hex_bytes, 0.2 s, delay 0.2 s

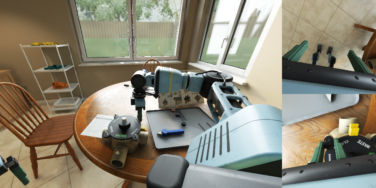R -7 376 481, 0 100 0, 9 0 -100, 27. L -350 341 108, 0 100 0, 56 0 83, 110. Base. Head -56 27. Camera 1269, 0 45 89, 100 0 0

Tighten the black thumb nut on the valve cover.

800800800800800800A2B800800800800800800000800800800800800
